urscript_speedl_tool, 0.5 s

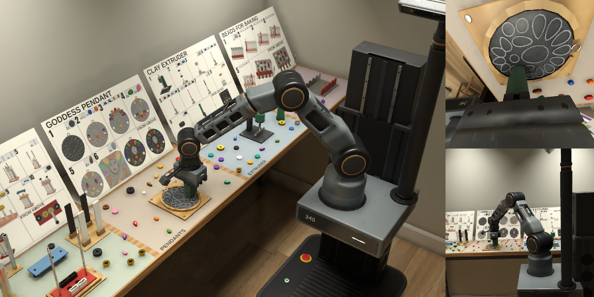R -104 1066 1340, 0 100 1, -80 0 60, 0. Base. Camera 1879, 0 56 83, 100 0 0

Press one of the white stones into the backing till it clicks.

speedl(in_tool([0.000, 0.001, -0.063, 0.00, 0.00, 0.00]), a=5)
rq_move(179)
set_base([0.000, 0.000, 0.000])
